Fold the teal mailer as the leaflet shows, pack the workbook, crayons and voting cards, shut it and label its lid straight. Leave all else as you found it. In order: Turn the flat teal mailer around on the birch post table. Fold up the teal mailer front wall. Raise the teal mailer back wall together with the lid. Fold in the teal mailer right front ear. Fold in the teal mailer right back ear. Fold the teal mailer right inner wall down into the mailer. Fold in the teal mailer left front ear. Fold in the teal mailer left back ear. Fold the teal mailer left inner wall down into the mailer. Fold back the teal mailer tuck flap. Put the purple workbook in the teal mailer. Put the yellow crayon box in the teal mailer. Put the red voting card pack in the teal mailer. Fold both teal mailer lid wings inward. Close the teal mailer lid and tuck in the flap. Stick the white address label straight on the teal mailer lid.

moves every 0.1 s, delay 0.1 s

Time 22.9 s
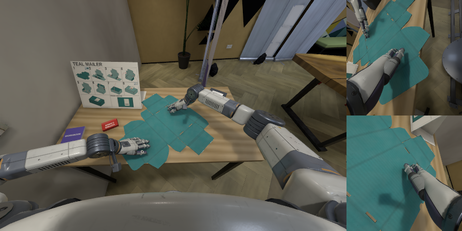C552 R517648374519598490416522550033t555604574i527643595m503659594r482646596l460623585e585585311 L447648304483598487426479436033t555396575i528356594m498342596r482355597l460377585e364572263 E500552

R533506477i500498503m502488514r500499502 L514505485m506510512
R535506481i500500501m502487515 L503506496m510511513
R536506483i500499502m502487515r501498502 L497506505i500501501m508512514
R536506484m501486515r501498502 L494506510m508513514r500501501e502499511
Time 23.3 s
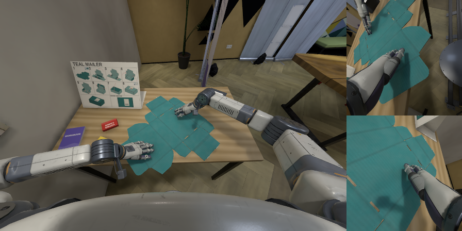C552 R528648367519598490416522549032t555604574i527643597m505658596r482646597l460623585e596585305 L451648301483598487425479437033t555396575i527356596m502342596r483355597l460377585e366575264 E500552

R534507483i499500500m500485516 L493506513m507514515
R532507484i500501499m500485516 L492506516m503514515
R531508483i500501499m499484516r499500500 L492507518m498514514
R529508483m500484517r499501499 L493508520m493513514r500499499
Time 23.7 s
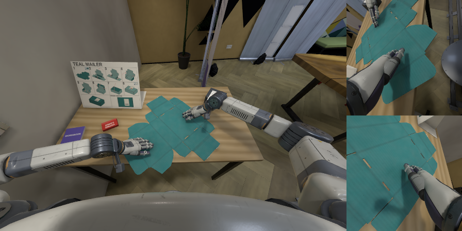C551 R541648361519598490416521549031t555604574i527644597m505656598r483644599l460623585e607583298 L449648306484598488424480438030t555396575i527357597m516346600r483356598l460377585e365573265 E500552

R527508481m501483517 L493508521m491513514
R526508480m502483517 L493508522m489513514
R524508479m503481518e516492487 L495508524m488513513
R523508479m504481518 L496508525m487513513
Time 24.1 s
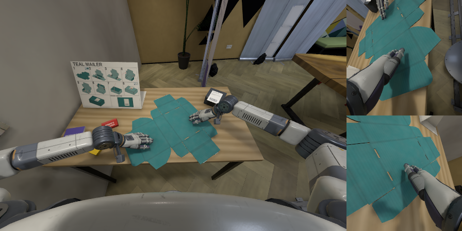C551 R552647353518598491416521550031t555604574i527644597m502655600r482645597l460623585e618580288 L448648316485598488423481439029t555396575i528357597m516347602r483355597l460377585e367573269 E500552

R520509481m504481518 L497508522m486512513
R515509484m505481518 L497509517m485512512
R510509488m506481518 L497509512m484512512
Lm484512512
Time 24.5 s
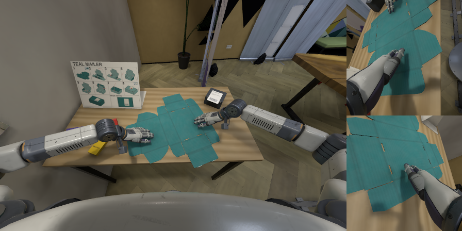C551 R557647348518598491416520551030t555604574i527644597m500654601r482645597l460623585e622578283 L448647322485598488423481439029t555396575i527357597m513348603r483355597l460377585e368575273 E500552

Rm507482516 L495509503m485512511
Rm508483516 Lm487512511
Rm508483515 Lm487512511
R502507498m508483515 Lm486512511
R500503500m508483515
